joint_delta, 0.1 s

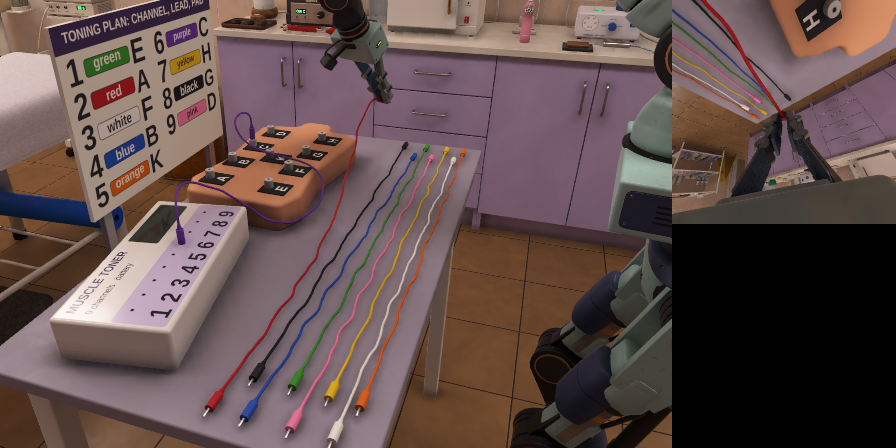R joints 16 51 18 73 -50 73 -57, 597 -216 171, -14 -54 -83, 97 -25 0, 11. Torso joints 387. Base. Camera 133 965 549, 38 -78 -49, -90 -44 -1

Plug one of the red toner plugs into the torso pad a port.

R519494526431578558489495 B500500500
